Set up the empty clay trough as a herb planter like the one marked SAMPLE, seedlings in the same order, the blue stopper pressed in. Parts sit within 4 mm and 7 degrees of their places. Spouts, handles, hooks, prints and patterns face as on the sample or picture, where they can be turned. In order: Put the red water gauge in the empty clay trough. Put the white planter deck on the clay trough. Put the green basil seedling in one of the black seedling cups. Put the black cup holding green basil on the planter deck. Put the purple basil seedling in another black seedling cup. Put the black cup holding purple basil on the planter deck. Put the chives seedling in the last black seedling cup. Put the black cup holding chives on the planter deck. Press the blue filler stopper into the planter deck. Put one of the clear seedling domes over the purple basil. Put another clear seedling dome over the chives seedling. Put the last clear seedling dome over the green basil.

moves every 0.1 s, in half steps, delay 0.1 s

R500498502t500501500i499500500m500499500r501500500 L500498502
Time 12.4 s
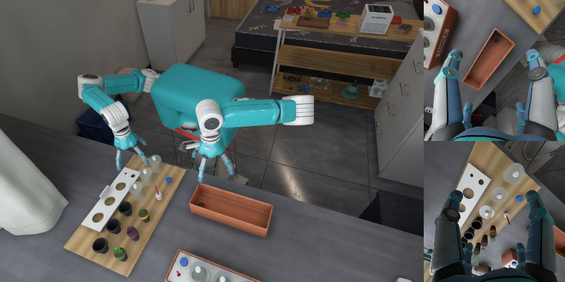C547 R416683407500600500586500449126t500427623i572500623m500572623r428500623e372641464 L495664378501600501414500552126t500573623i573500623m500427623r427500623e563625398

R500496502t500509500i491500500m500491500r509500500
Rt500512500i488500500m500488500r512500500
Rt500511500i489500500m500489500r511500500
Rt500508499i490500499m500490499r510500499
Rt500506500i490500500m500490500r510500500
Rt500505500i489500500m500489500r511500500
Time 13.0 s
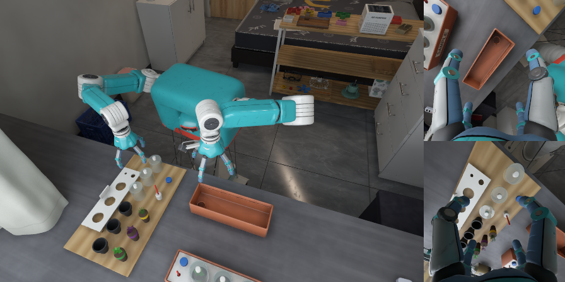C547 R415683407500600500586500449103t500441623i558500623m500558623r442500623e372641464 L495664378501600501414500552126t500573623i573500623m500427623r427500623e563625398

Rt500506500i488500500m500488500r512500500
Rt500507500i489500500m500489500r511500500
R502496502t500508500i489500500m500489500r511500500
R503494504t500508500i488500500m500488500r512500500
Rt500508500i488500500m500488500r512500500
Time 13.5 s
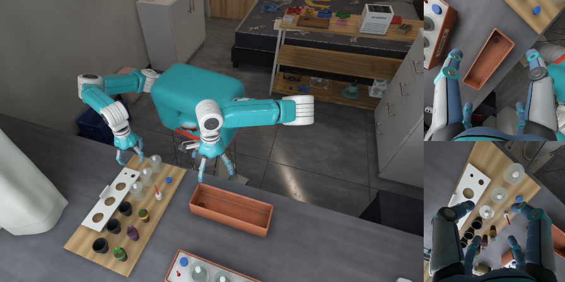C547 R416683407500600500586500449078t500451623i542500623m500542623r458500623e372640464 L495664378501600501414500552126t500573623i573500623m500427623r427500623e563625398

R500496502t500508500i488500500m500488500r512500500
Rt500511500i489500500m500489500r511500500
Rt500512500i494500500m500494500r506500500
Rt500512500i495500500m500495500r505500500
R500496502t500504499i494500498m500494498r506500498 L502496502
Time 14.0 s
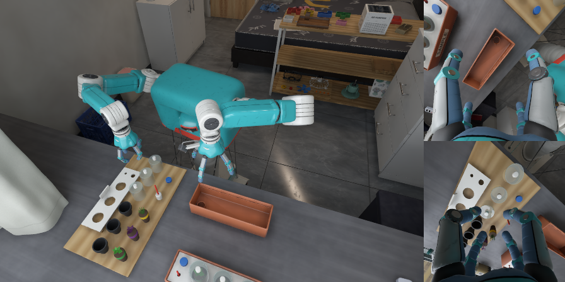C547 R416682407500600500586500449049t500466623i528500624m500528624r472500624e372640464 L495664378501600501414500552126t500573623i573500623m500427623r427500623e563625398

R500490502t500514495i477500490m500477490r523500490 L502490502e501502494
R502480502t500503499i498500499m500498499r502500499e497504495 L500480502e501502487
R503468504t500512496i486500494m500486494r514500494e498504490 L501470504e501494485
R500460502t500498502i511500504m500511504r489500504e501492494 L501460504e499484486
R502452502t500498502e503480495 L503450504e498478488
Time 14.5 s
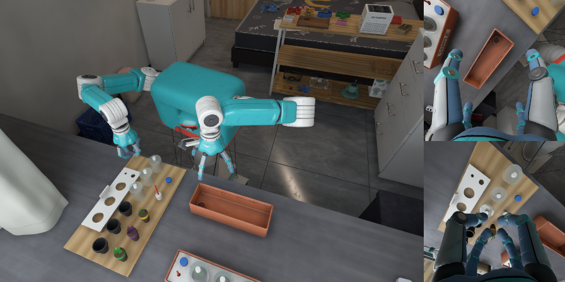C547 R416677407500600500586500449024t500478620i515500619m500515619r485500619e372639463 L495659378500600501414500552126t500573623i573500623m500427623r427500623e563623395

R502444502i511500504m500511504r489500504e507476496 L502444502498500500500e496474489
R500446502e505472497 L500446500e496472491
R500454502e504470499 L500454502e497468495
R500458502e504470499 L500458502e497468496
R500460502e504472499 L500460502e497470495
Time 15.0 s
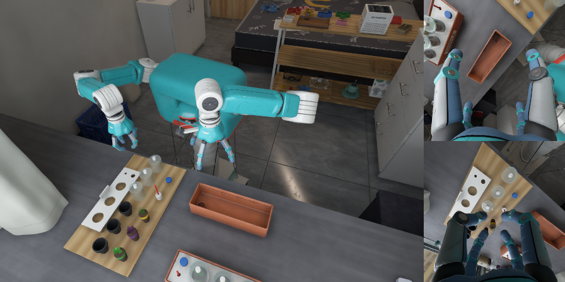C547 R416664407500600500586500449037t500474623i525500623m500525623r475500623e373631462 L495646378500600500414500552126t500573623i573500623m500427623r427500623e562615393

R502458502e504470499 L500458502e497470495
R502456502e504468499 L500456502e497468495
R500456502e504468499 L502456502e497468495
R500456502e504468499 L502456502e497468495
R500458502e504468499 L500456502e497468495
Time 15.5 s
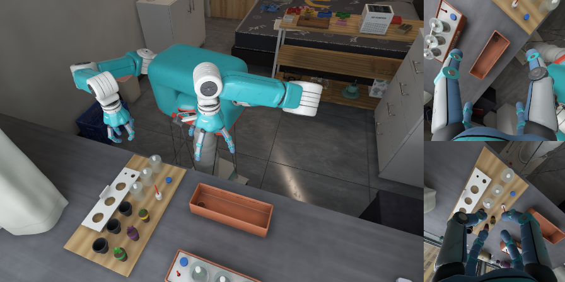C547 R416653407500600500586500449038t500474623i525500623m500525623r475500623e375623462 L495635378500600500414500552126t500573623i573500623m500427623r427500623e561606392

R502458502e504468499 L500458502e497468495
R500458502e504470499 L500458502e497468495
R500456500e504470497 L500458500e495470495
R500458500e504472497 L500458500e494472493
R502458502e504472497 L500456502502500500500e494474491
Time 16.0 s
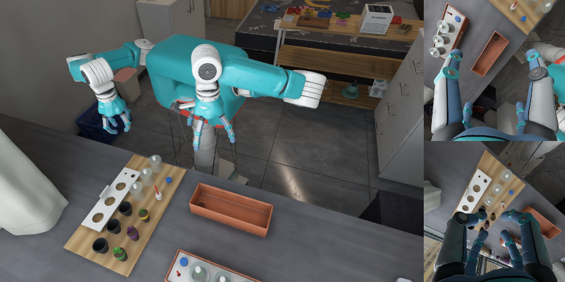C547 R416641407500600500586500449038t500474623i525500623m500525623r475500623e376614461 L495623378500600500414500552126t500573623i573500623m500427623r427500623e560598390

R502460502e504472497 L500458502e494474491
R500466502e502476498 L500466502e498476492
R500476502e501488496 L502478502e498488492
Re501500496 Le496502491
L500496502
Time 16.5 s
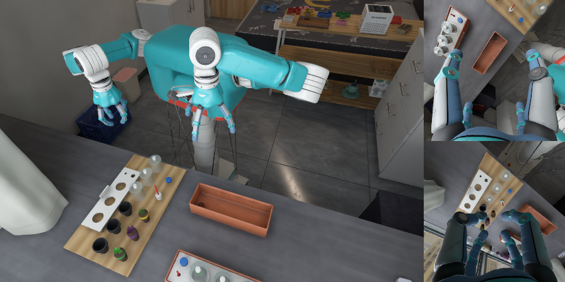C547 R416634407500600500586500449038t500474623i525500623m500525623r475500623e376610460 L495615378500600501414500552126t500573623i573500623m500427623r427500623e559594388

hold
hold
hold
hold
B500500502
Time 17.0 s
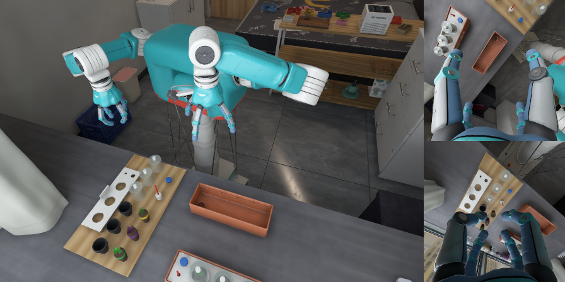C547 R416634407500600500586500449038t500474623i525500623m500525623r475500623e376610460 L495615378500600501414500552126t500573623i573500623m500427623r427500623e559594387

B500500507
B500500515
B500500522
L505496503 B500501528
B500502533
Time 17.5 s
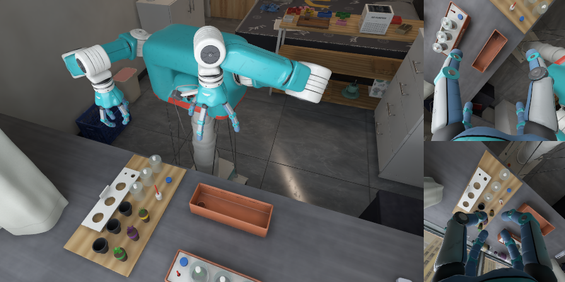C547 R419634405500600500588500453038t500474623i525500623m500525623r475500623e378610455 L500615379500600501412500548126t500573623i573500623m500427623r427500623e564594393

R502498500 B500503538
L502498500 B500505543
B500506548
B500508552
B500509557
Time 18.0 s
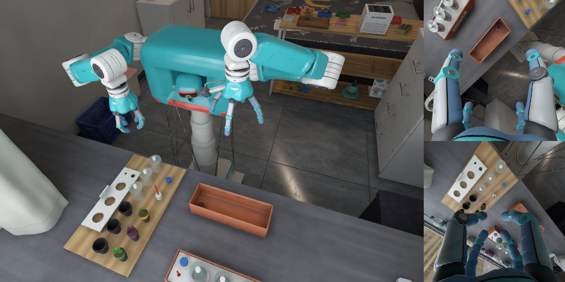C547 R434634397500600500595500467038t500474623i525500623m500525623r475500623e386610438 L518615385500600501406500533126t500573623i573500623m500427623r427500623e580594409

B500511561
B500513564
R502496500 L502498500 B500516567
B501518572
B501520575
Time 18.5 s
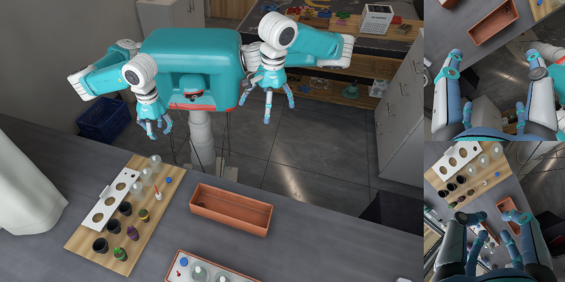C547 R458633389500600500600500492038t500474623i525500623m500525623r475500623e402610417 L542615398500600501400500509126t500573623i573500623m500427623r427500623e597594438

R502498501 B502523574
B503526578
R502498501500498500500 L501496503 B504528580
L504498500500498500500 B505531574
B505534572
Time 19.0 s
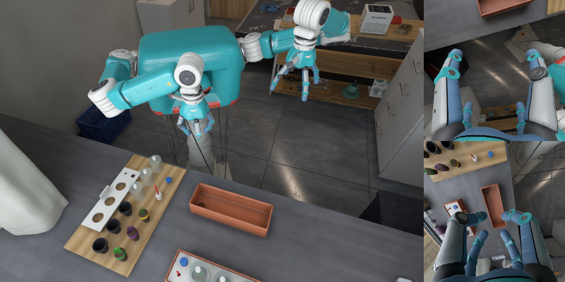C547 R491633388500600500597500524038t500474623i525500623m500525623r475500623e429610396 L568615423500600501403500477126t500573623i573500623m500427623r427500623e607594479

B506536567
B505539562
B504542561
B504545559
B504548556
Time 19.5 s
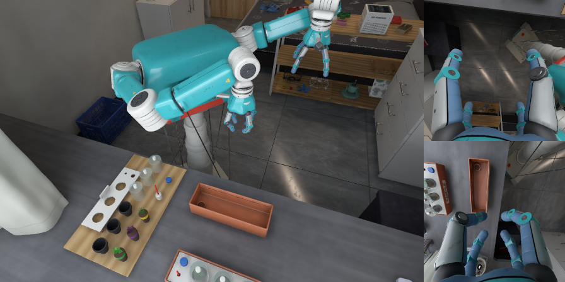C547 R524633395500600500584500554038t500474623i525500623m500525623r475500623e462610383 L585615453499600501416500446126t500573623i573500623m500427623r427500623e605594518

B503550555
B502552553
B502555548
B502558545
B501560542
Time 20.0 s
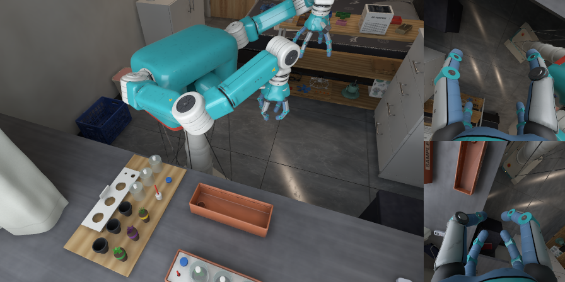C547 R549633408500600500566500575038t500474623i525500623m500525623r475500623e493610380 L592615481499600501434500425126t500573623i573500623m500427623r427500623e594594548

B501562538
B500565532
L499498498500502500500 B500567527
B499568522
R500498500500502500500 B498570517
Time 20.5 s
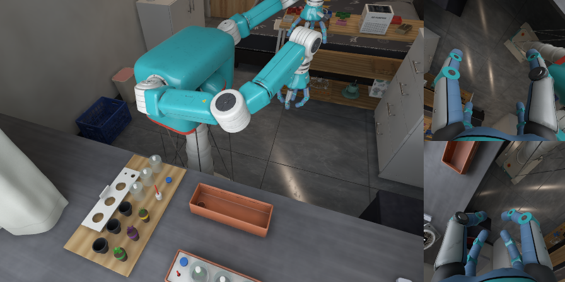C547 R566633422500600500549500587038t500474623i525500623m500525623r475500623e516610382 L593615502499600500450500414126t500573623i573500623m500427623r427500623e582594567

L500498500 B498572512
B498573506
B497575499
R498498498 B496576494
B496576495
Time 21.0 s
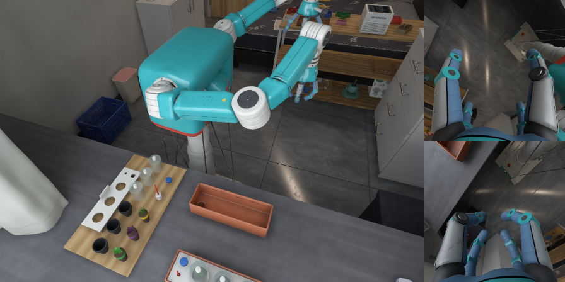C547 R573634428500600500542500591038t500474623i525500623m500525623r475500623e524610383 L594616510499600500457500410126t500573623i573500623m500427623r427500623e578594572

B497575498
B507575497
B522576485
R510502493 B536575481
L511502491 B545574479
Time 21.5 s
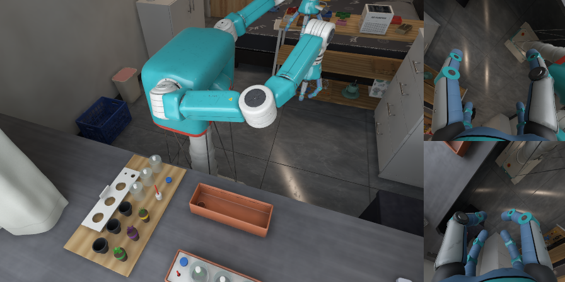C547 R581633428501600500539500592038t500474623i525500623m500525623r475500623e537610380 L599615511500600500460500408126t500573623i573500623m500427623r427500623e585594571

B550573478
B550572478
B545571478
B535571477
B522571477
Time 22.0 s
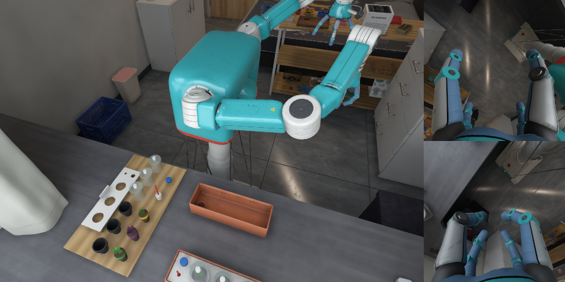C547 R608634417500600500539500592038t500474623i525500623m500525623r475500623e561610370 L626616499499600501460500408126t500573623i573500623m500427623r427500623e608594561

B509571475
B501571470
B499570466
R501500492 B497568482
B499567485
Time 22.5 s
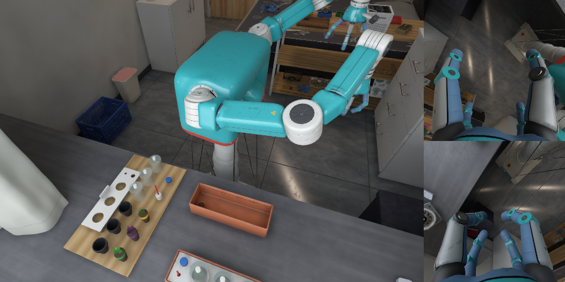C547 R606633407500600500547500588038t500474623i525500623m500525623r475500623e555610366 L630615488499600501452500412126t500573623i573500623m500427623r427500623e618594552

L500498510 B501567463
L496496499 B502567433
R496498488 B501566418
R498500492 B500564418
R499498502 L501498502 B499560429
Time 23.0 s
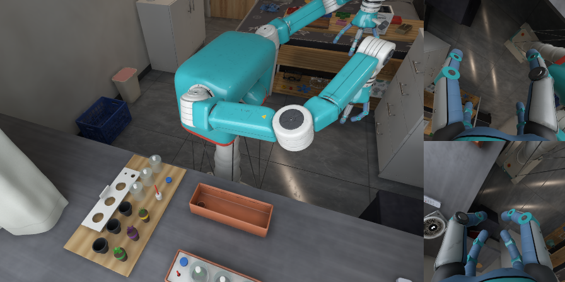C547 R598633393500600500561500579038t500474623i525500623m500525623r475500623e537610360 L635615468499600501439500421126t500573623i573500623m500427623r427500623e635594530

B499556439
B501553432
B504551417
L498500496 B505549402
R499498498 B505547392
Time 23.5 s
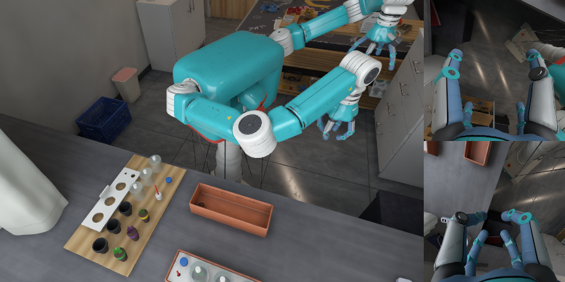C547 R582633378500600500576500564038t500474623i525500623m500525623r475500623e515610358 L635615443499600501423500436126t500573623i573500623m500427623r427500623e649594501

B503543399
B503538415
B504534428
B506531423
B507529418
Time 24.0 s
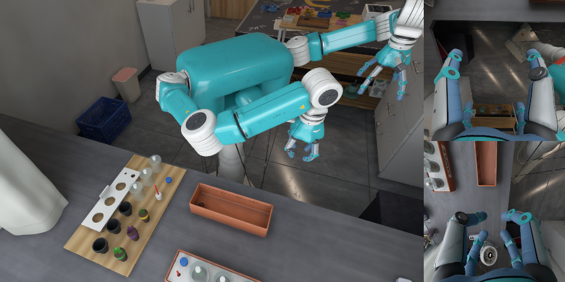C547 R554633363500600500593500537038t500474623i525500623m500525623r475500623e486610363 L625615408499600501407500463126t500573623i573500623m500427623r427500623e656594460

B507527420
B506525427
B505522439
B505519450
B506517460
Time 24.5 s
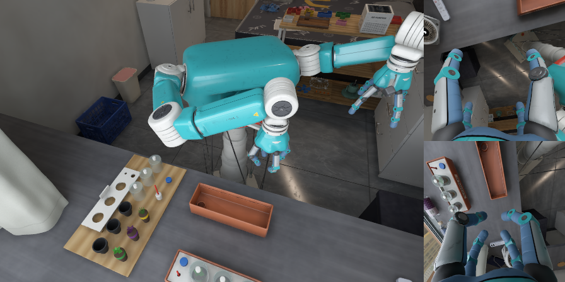C547 R531633356500600500599500514038t500474623i525500623m500525623r475500623e465610373 L610615383500600501401500486126t500573623i573500623m500427623r427500623e654594428

B505516467
B504515474
L499496506 B503514488
hold
hold
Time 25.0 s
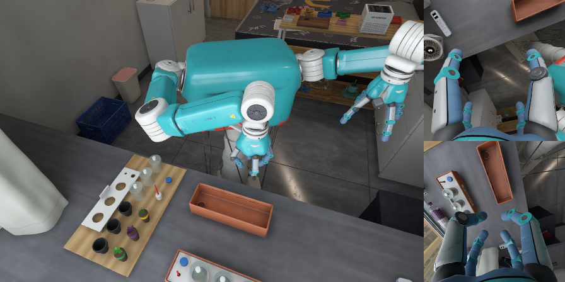C547 R522634354500600500600500506038t500474623i525500623m500525623r475500623e460610377 L604615375500600501400500495126t500573623i573500623m500427623r427500623e652594419

hold
hold
hold
hold
hold
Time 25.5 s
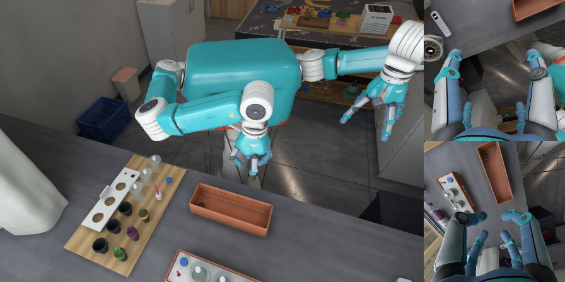C547 R522634355500600500600500506038t500474623i525500623m500525623r475500623e460610377 L604615375500600501400500495126t500573623i573500623m500427623r427500623e652594419

hold
hold
B500500500 E498501
E482505
E453514
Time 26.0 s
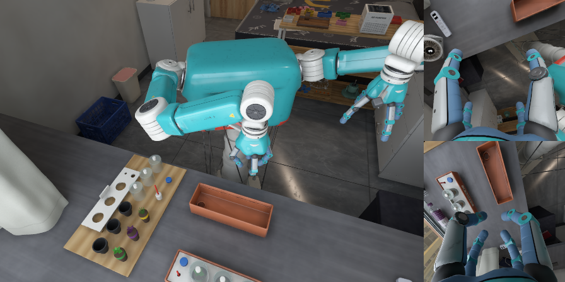C547 R522634355500600500600500506038t500474623i525500623m500525623r475500623e460610377 L604616376500600501400500495126t500573623i573500623m500427623r427500623e652594419

E418524
E391531
E379535
E385533
E408527
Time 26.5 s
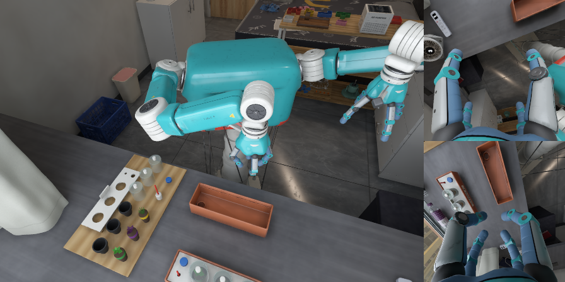C547 R522634355500600500600500506038t500474623i525500623m500525623r475500623e460610377 L604615375500600501400500495126t500573623i573500623m500427623r427500623e652594419

E443517
hold
hold
hold
hold
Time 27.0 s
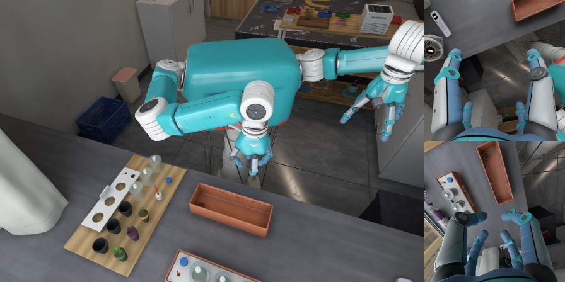C547 R522633355500600500600500506038t500474623i525500623m500525623r475500623e460610377 L604615375500600501400500495126t500573623i573500623m500427623r427500623e652594419

hold
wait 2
R496500500500502500500
R487504494499504498500
R476512488497508497500
R463520482497514497500e454514498
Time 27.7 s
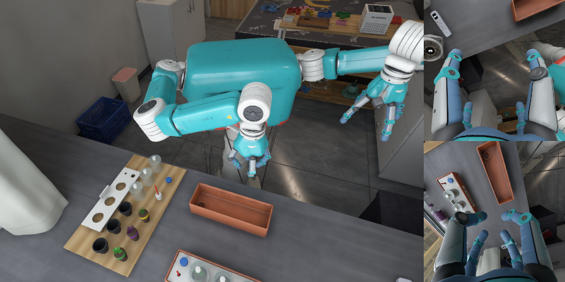C547 R520635353501600499600499502038t500474623i525500623m500525623r475500623e457611376 L604615375500600501400500495126t500573623i573500623m500427623r427500623e652594419

R448528477496520495500e440516499
R436538473494524496500e429520504
R424548474494526496500e416524509
R412554478494530496500e407530514
R403562486494532496500e398530524
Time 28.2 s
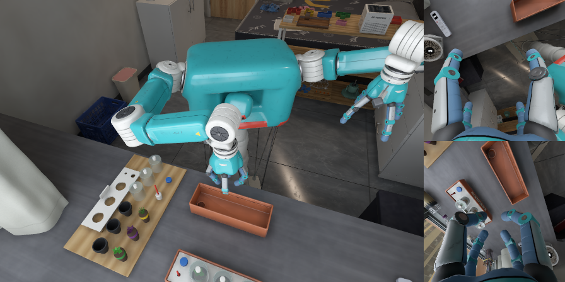C547 R501647346504600493598494479038t500474623i525500623m500525623r475500623e436617378 L604615375500600501400500495126t500573623i573500623m500427623r427500623e652594419

R396572497496532495500e393530534
R390576508497534497500e391526546
R386578522497534499500e394524553
R388580536500534500500e401522566
R391578550502532499500e404512575
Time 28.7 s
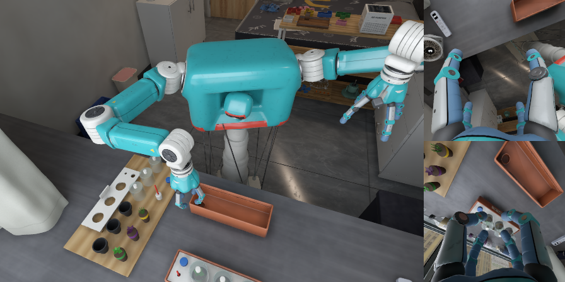C547 R471669349504599489586491450038t500474623i525500623m500525623r475500623e407624391 L604615375500600501400500495126t500573623i573500623m500427623r427500623e652594419

R396574563504530500500e413502580
R404566575505530502500e423498583
R415558581505528502500e435494583
R426550586507526502500e447484580
R437542586508522499500
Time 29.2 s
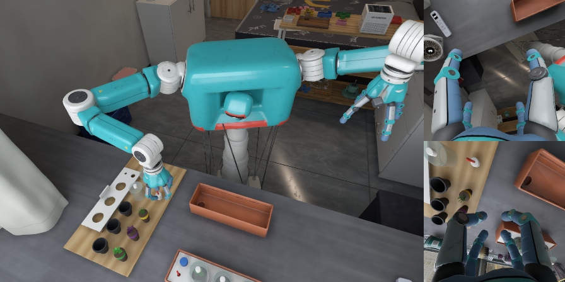C547 R446687369501600493569494428038t500474623i525500623m500525623r475500623e387623414 L604615375500600501400500495126t500573623i573500623m500427623r427500623e652594419

R450532581508520499500
R459524573507518502500
R469518563507514502500
R479512551506512500500
R486506537504508500500
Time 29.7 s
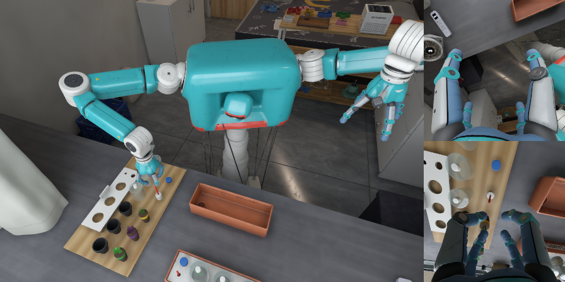C547 R436694388500600499557499418038t500474623i525500623m500525623r475500623e381618429 L604615375500600501400500495126t500573623i573500623m500427623r427500623e651594419

R491502523502504499500
hold
hold
hold
hold
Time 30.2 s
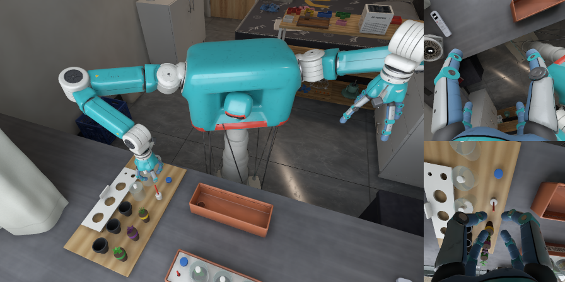C547 R435695390500600500556500417038t500474623i525500623m500525623r475500623e380616432 L604615375500600501400500495126t500573623i573500623m500427623r427500623e651594419

R499516498t500504500i497500500m500497500r503500500
R497538497t500505500i496500500m500496500r504500500
R497562499
R498574501t500505500i496500500m500496500r504500500
R499564503501500502500t500505500i496500500m500496500r504500500
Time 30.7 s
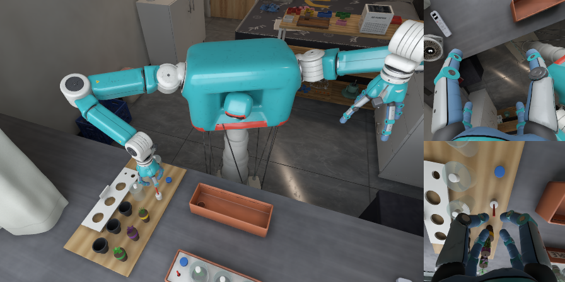C547 R434708390500600500556500417029t500479623i521500623m500522623r479500623e380624428 L604615375500600501400500495126t500573623i573500623m500427623r427500623e652594419

R500546500t500505500i496500500m500496500r504500500
R501524502t500505500i496500500m500496500r504500500
R499506503t500505500i496500500m500496500r504500500
Rt500505500i496500500m500496500r504500500
Rt500505500i495500500m500495500r505500500
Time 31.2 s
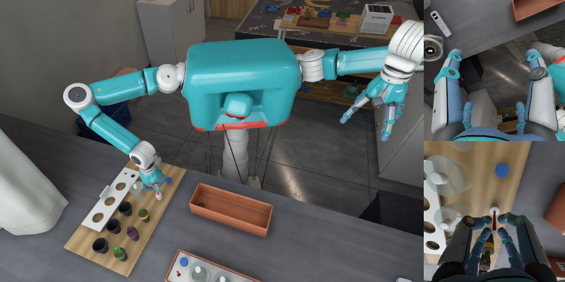C547 R434714390500600500555500417016t500487623i516500623m500516623r484500623e381628427 L604615375500600501400500495126t500573623i573500623m500427623r427500623e651594419

Rt500505500i495500500m500495500r505500500
Rt500505500i495500500m500495500r505500500
Rt500505500i495500500m500495500r505500500
Rt500505500i495500500m500495500r505500500
Rt500505500i495500500m500495500r505500500
